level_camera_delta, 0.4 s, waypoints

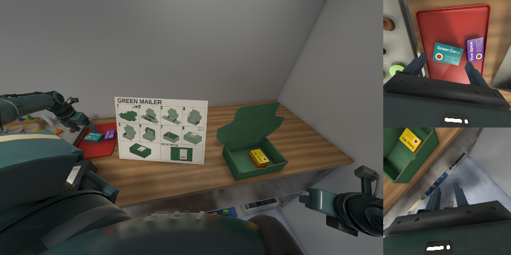R 348 414 135, 16 90 41, 93 1 -38, 32. L -559 473 506, 3 98 20, 99 0 -14, 93. Base. Head 28 42. Camera 556, 0 67 74, 100 0 0

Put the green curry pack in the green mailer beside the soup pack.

R501500500 L501516500500500500502 B500500500 E500500
